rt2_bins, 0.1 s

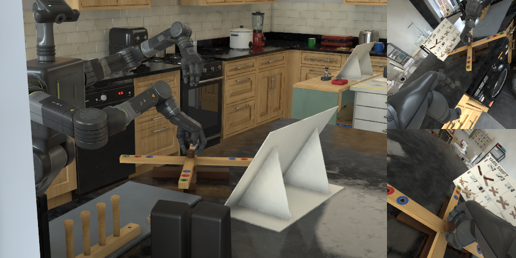R 532 -15 91, 2 -2 -100, 98 17 2, 22, tips 14 29 124, 24 64 124, 6 67 124, -10 43 56, -22 42 51. L 406 404 250, 0 -1 -100, -71 71 -1, 49, tips 15 -15 124, 24 -79 125, 7 -79 126, -10 -40 66, -21 -39 59. Camera 1015 -1696 625, -26 93 -25, 96 27 1

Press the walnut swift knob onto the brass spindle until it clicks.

0 128 128 127 128 129 128 192 128 127 128 128 129 128 128 129 128 128 128 128 128 128 128 128 128 128 128 128 128 123 128 128 128 128 128 128 128 128 128 128 128 128 128 128 128
